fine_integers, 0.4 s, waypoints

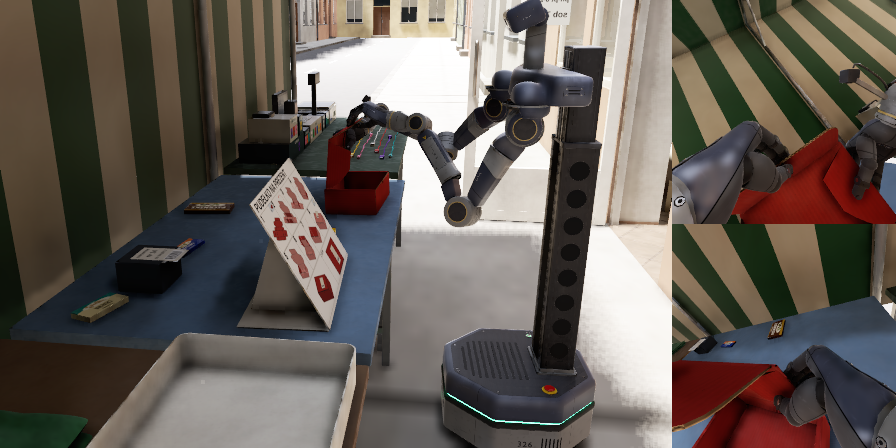R 628 -125 963, 2 85 -52, 99 -8 -8, 3, tips 13 33 123, 21 50 124, 5 52 124, -12 54 120, -27 53 109. L 577 -43 1071, 77 -33 -55, -50 22 -84, 0, tips 15 -42 123, 20 -55 124, 4 -53 125, -13 -51 121, -28 -52 110. Base. Camera 412 1985 1398, 11 -94 -31, -99 -11 -1
62839,-12508,96329,-16896,-14914,-8615,281,1310,3302,12289,2136,4959,12432,475,5207,12388,-1167,5364,11985,-2657,5342,10922,57709,-4265,107066,-13079,19910,-10721,0,1528,-4250,12301,2028,-5540,12420,386,-5325,12536,-1262,-5100,12144,-2782,-5214,10959,0,0,0

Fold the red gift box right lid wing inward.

62894,-12450,95958,-16907,-14905,-8546,0,1280,5957,11293,1890,3051,11620,461,4202,11989,-1141,5163,11877,-2669,5178,10829,58010,-4471,105691,-13085,19920,-10708,38,1933,-7039,10781,1986,-4192,11857,496,-4194,12011,-1164,-4696,11965,-2787,-5287,10957,0,6,-5
